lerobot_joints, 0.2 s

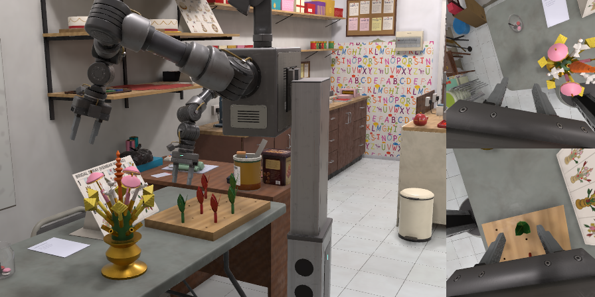R joints 84 40 -123 105 -40 -10 72, 470 -239 220, 7 25 -97, 97 -22 1, 66. L joints 126 39 -126 117 -71 0 -57, 534 341 498, 29 17 -94, -57 -76 -31, 51. Torso joints 933. Base. Camera -434 1707 769, 34 -92 -19, -94 -34 -2
{"right_j1.pos": 84.4, "right_j2.pos": 40.1, "right_j3.pos": -123.3, "right_j4.pos": 105.2, "right_j5.pos": -40.2, "right_j6.pos": -9.6, "right_j7.pos": 72.0, "right_grip.pos": 60, "left_j1.pos": 125.5, "left_j2.pos": 39.3, "left_j3.pos": -126.2, "left_j4.pos": 116.5, "left_j5.pos": -71.5, "left_j6.pos": -0.3, "left_j7.pos": -56.6, "left_grip.pos": 46, "t1.pos": 933.0, "forward.pos": 0.0, "left.pos": 0.0, "turn_left.pos": 0.0}

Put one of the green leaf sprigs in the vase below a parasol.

{"right_j1.pos": 82.8, "right_j2.pos": 39.0, "right_j3.pos": -122.0, "right_j4.pos": 101.9, "right_j5.pos": -42.3, "right_j6.pos": -7.9, "right_j7.pos": 70.6, "right_grip.pos": 60, "left_j1.pos": 125.4, "left_j2.pos": 39.3, "left_j3.pos": -126.2, "left_j4.pos": 116.6, "left_j5.pos": -71.4, "left_j6.pos": -0.4, "left_j7.pos": -56.5, "left_grip.pos": 46, "t1.pos": 934.2, "forward.pos": 0.0, "left.pos": 0.0, "turn_left.pos": 0.0}
